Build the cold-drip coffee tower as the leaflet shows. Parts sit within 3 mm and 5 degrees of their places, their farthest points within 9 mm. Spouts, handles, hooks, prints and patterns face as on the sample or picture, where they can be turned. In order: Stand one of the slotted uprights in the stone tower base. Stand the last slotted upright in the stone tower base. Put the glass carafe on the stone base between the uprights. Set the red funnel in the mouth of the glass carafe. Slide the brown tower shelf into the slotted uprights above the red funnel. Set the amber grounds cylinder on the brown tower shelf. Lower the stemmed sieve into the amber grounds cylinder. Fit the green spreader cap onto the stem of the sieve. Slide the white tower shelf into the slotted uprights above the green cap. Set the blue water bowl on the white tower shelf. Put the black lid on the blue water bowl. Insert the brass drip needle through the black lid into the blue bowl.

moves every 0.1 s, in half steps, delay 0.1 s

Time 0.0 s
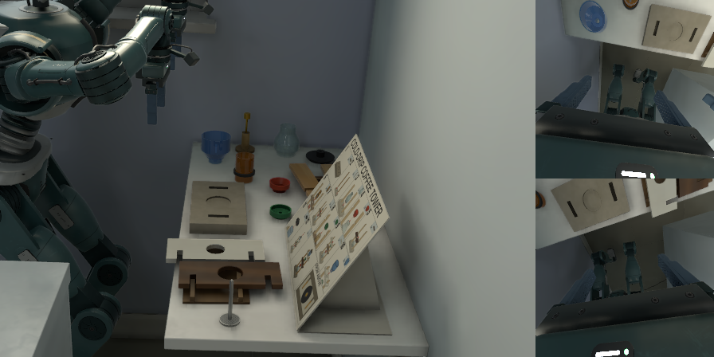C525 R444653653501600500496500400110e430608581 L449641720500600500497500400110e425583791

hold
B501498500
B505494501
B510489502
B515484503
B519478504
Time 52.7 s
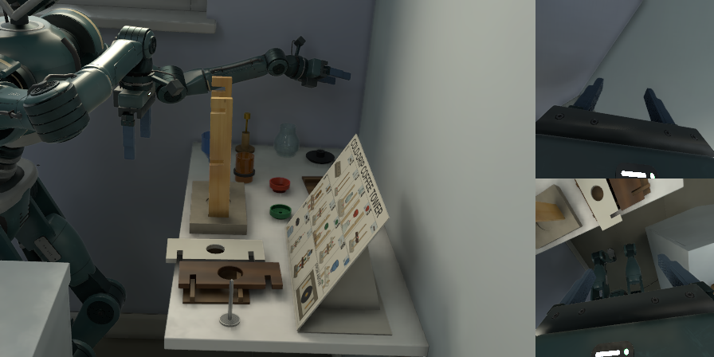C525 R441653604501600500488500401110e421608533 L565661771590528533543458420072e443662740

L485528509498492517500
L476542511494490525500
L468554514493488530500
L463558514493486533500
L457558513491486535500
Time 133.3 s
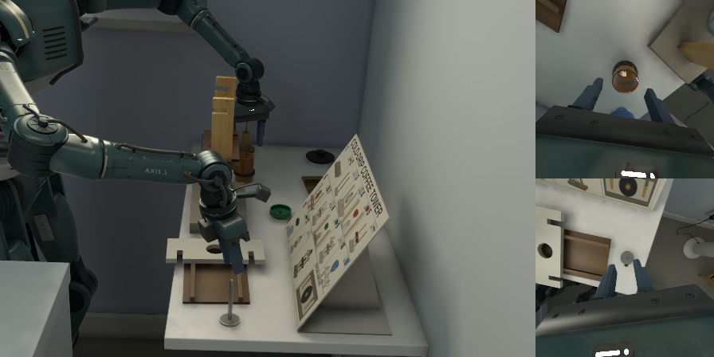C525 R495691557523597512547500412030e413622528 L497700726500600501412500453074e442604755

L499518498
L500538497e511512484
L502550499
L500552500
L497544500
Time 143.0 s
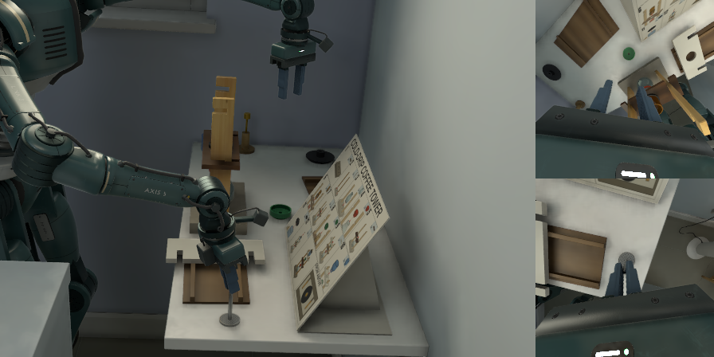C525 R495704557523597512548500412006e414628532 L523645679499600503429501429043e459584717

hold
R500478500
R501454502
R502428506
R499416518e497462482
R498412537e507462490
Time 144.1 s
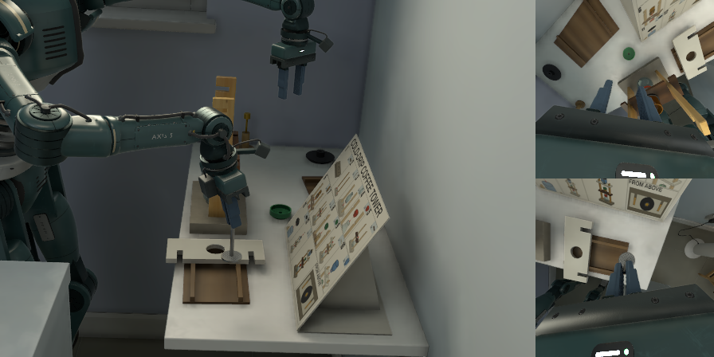C525 R493672574523597512547499412006e418616530 L523645679499600503429501429043e459584717

R500462543
R501478524
R499492508
R500498503
hold
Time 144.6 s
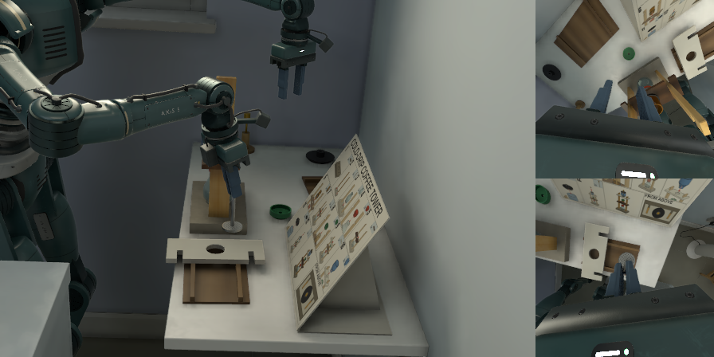C525 R493665582523597512547500412006e420614532 L523645679499600503429501429043e459584717

hold
B503499504
B509498517
B516496534
B524494550
B530493560
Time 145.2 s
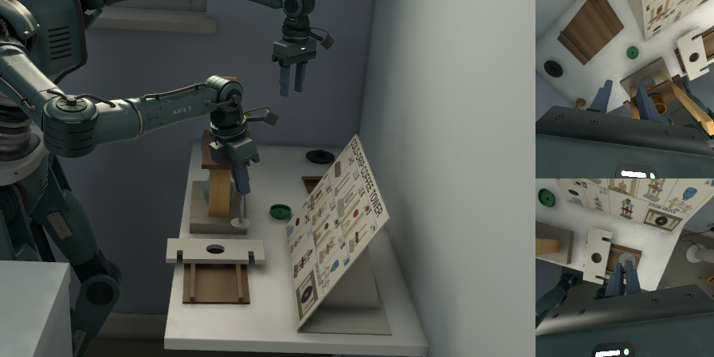C525 R502665589522597514554500416006e437614535 L525645688499600503435501424043e459584723

B532492565
L500500500 B531493565
B528493558
B523495547
B515496532
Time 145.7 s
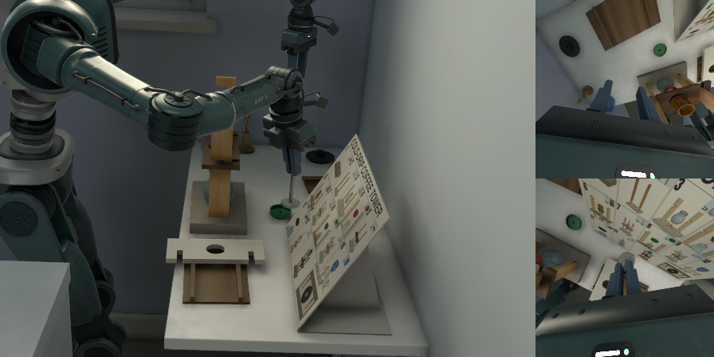C525 R528665618518597518571500430006e476614549 L527645719499600502454501411043e455584737

B506498514
hold
hold
hold
hold
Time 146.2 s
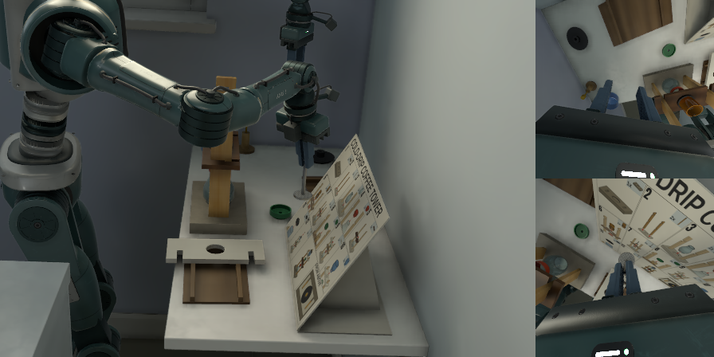C525 R531665623518597519574499433006e479614551 L526645724499600502457501410043e454584739

hold
hold
R485488517500506500500
R470476536500514500500
R454462555500522500500
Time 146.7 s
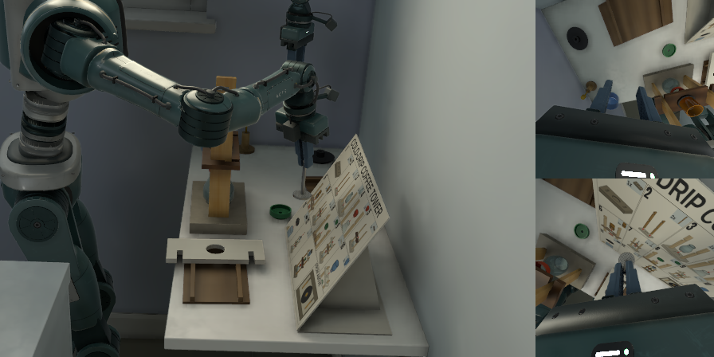C525 R529663625518597518572500431006e480614552 L527645724498600502457501410043e454584739

R443454567500528500500
R436450574500530500500
R436452577501532502500
R436456577501532502500
R434458578500532500500e527478578
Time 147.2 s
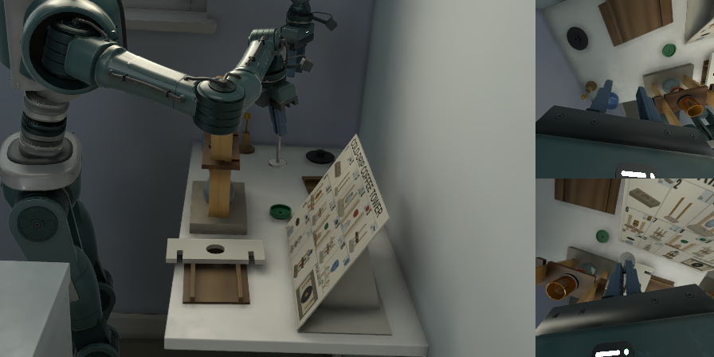C525 R513651644523597513551500414006e487611567 L527645724498600502457501410043e454584739

R431462578500534500500
R429466578501534502500
R425474576501534502500e512474594
R422482573500534500500e506452594
R431492561500530500500e501448580
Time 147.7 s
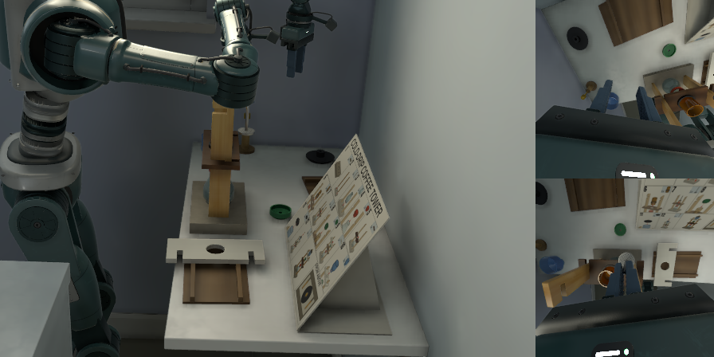C525 R494643664526597505522500402006e491603591 L527645724498600502457501410043e454584739

R444498548500524500500e498458562
R463500531501516502500e495472542
R479498516501510502500e496474524
R489502506
R497500502
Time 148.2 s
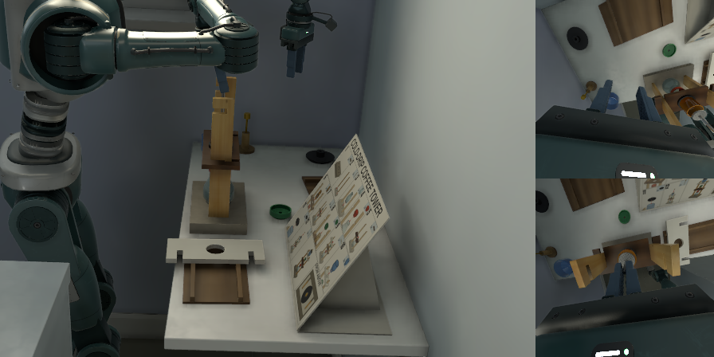C525 R483642673526597501505500400006e490595602 L527645724498600502457501410043e454585739

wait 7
R499500498
hold
hold
hold
R502512499
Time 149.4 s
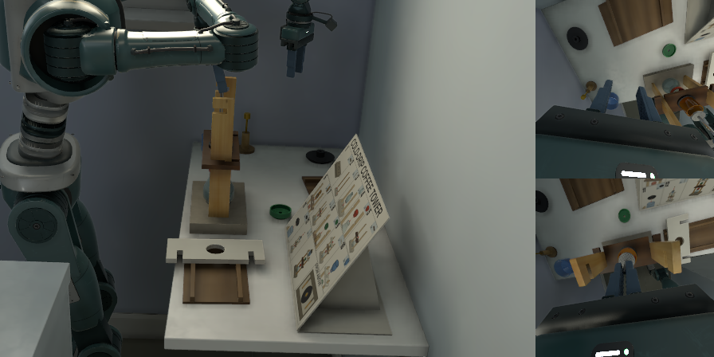C525 R482642673526597501505500400006e490595602 L527645724498600502457501410043e454585739

R502524496499500498500
R502534496
R502538499
R500548500
R500554500
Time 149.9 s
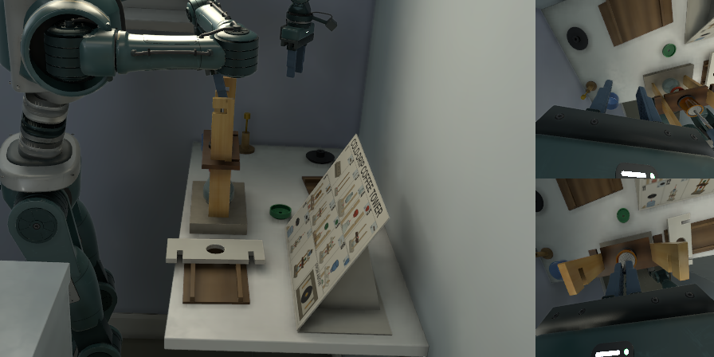C525 R483650673526596501505499400006e490601601 L527645724498600502457501410043e454585739

R500556500
R500552500
R500538500
R500522500
hold
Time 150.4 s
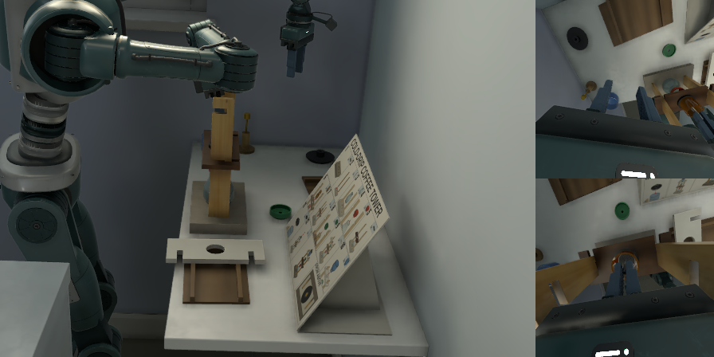C525 R483663673526597501505499400006e490607601 L527645724498600502457501410043e454585739

R500502500
hold
hold
R500502500500500500511
hold
hold
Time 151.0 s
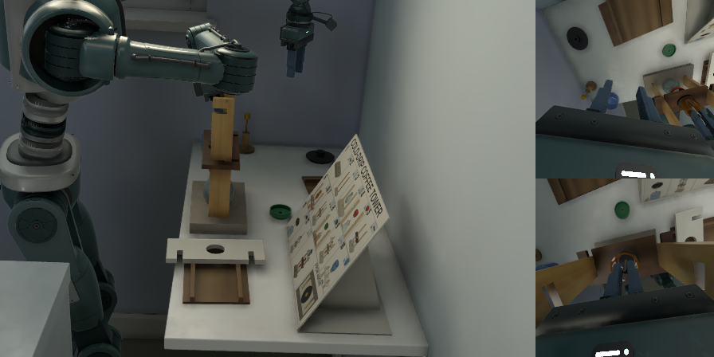C525 R483664673526597501505500400017e490607601 L527645724498600502457501410043e454585739

hold
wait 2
R500476500
R501452502500498500500e503466498
R508436504500488500500e504460492
R520434507500478500500e503466490
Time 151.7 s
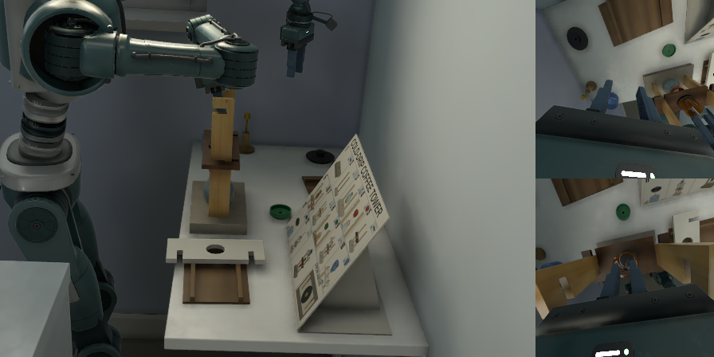C525 R483655673526596502509500400017e490602601 L527645724498600502457501410043e454584739

R544448511500470500500e503472485
R563466517500466500540e502480486
R575484518500464500540e501494489
R576500520500462500540e502502493
R575520515500462500540e501508494
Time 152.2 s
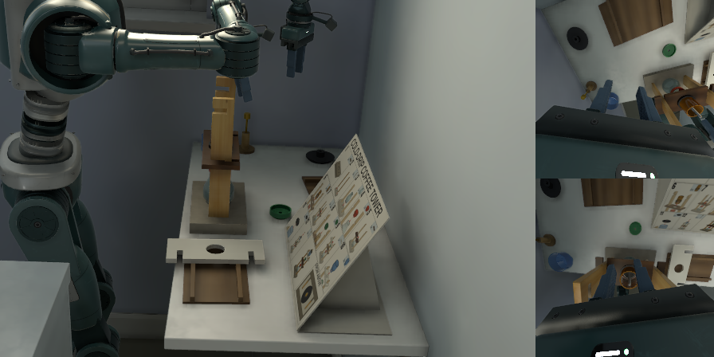C525 R500647678524597510539500408041e491598598 L527645724498600502457501410043e454584739

R571534513502462499537
R566546510500462497500
R558556506499462498500
R548566503500462500500
R541572501502462499500
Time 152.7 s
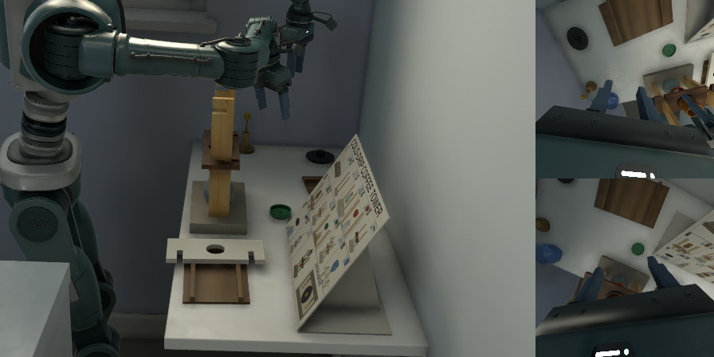C525 R516660680519597517569500428078e490605598 L527645724499600502457501410043e454584739

R533576497500462497500
R526580495499462498500
R520584493500462500500
R514586489500462500500e490540500
R509586485502462499500e490538500
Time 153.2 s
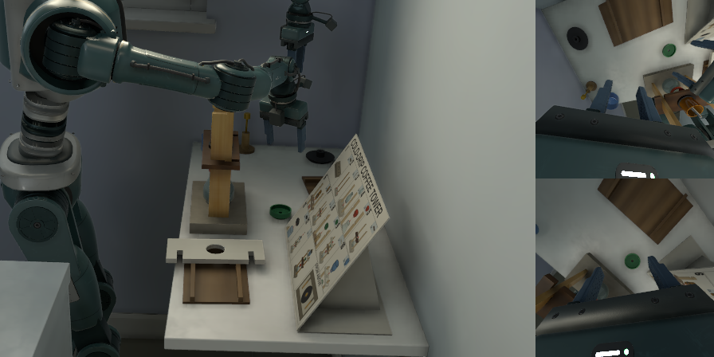C525 R523683679511597523590500456078e488617598 L527645724498600502457501410043e454584739

R505584484502462499500e488542501
R500588480500462500500e485546504
R495586481499464498500e485542507
R495574484499468498500
R496558485500474500500
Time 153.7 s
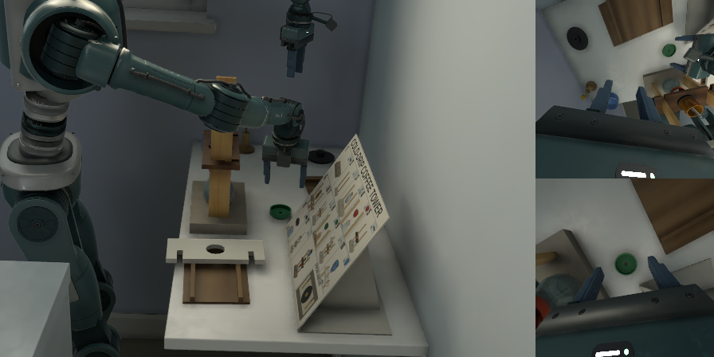C525 R524705674504597525599499488078e484628600 L527645724498600502457501410043e454584739

R497538490500484500500
R498522494502492499500
R499508498502496499500
hold
hold
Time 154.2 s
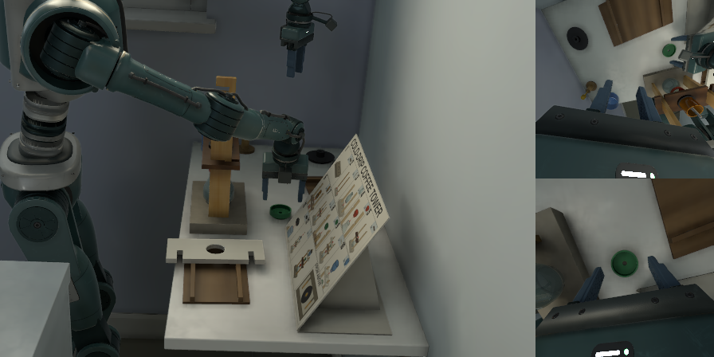C525 R523711673502596526600499497078e483632600 L527645724498600502457501410043e454584739

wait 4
R500516500498500501500
R497532500
R496540501
R497540500
R499532498
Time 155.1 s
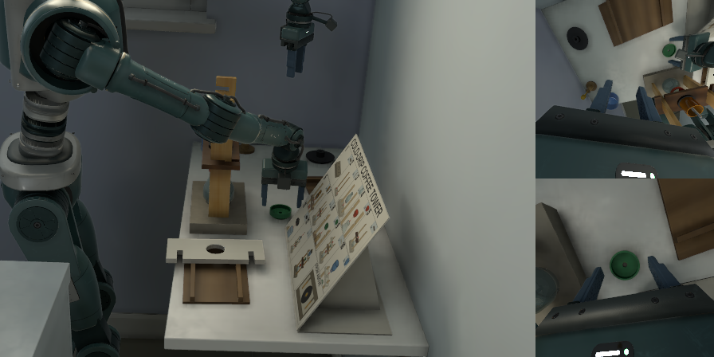C525 R523717673501597526600500497078e480636605 L527645724498600502457501410043e454584739

R500518500
R500508500
hold
hold
R500500500498500501474
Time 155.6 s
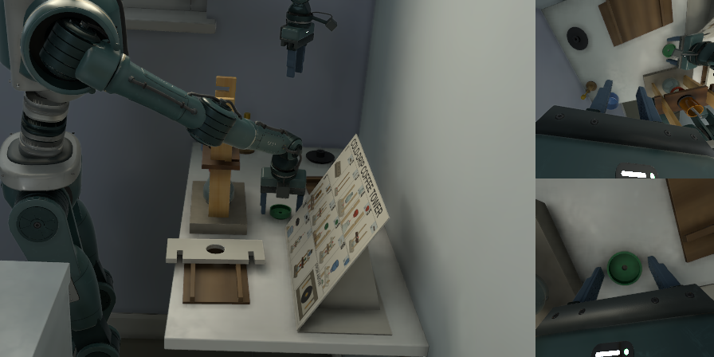C525 R523721673501597526600500497078e479637606 L527645724498600502457501410043e454584739

hold
hold
hold
hold
hold
R500500500502500499495
